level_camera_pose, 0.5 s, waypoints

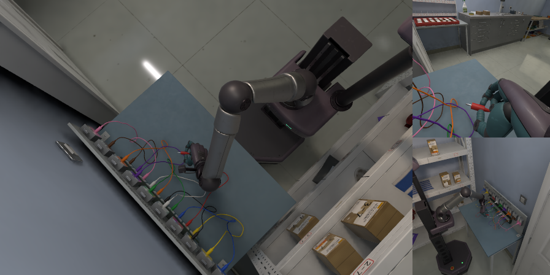R -89 1341 139, -51 86 3, 15 5 99, 1, tips 17 34 106, 19 57 108, 7 45 63, -10 41 57, -22 41 51. Base. Camera 1497, 0 99 15, 100 0 0
R478835285449586503515505599001t500500500i500500500m500500500r500500500l500500500 B500500500

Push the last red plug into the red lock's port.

R485823247460586469453509588000t501506497i501493496r499503498
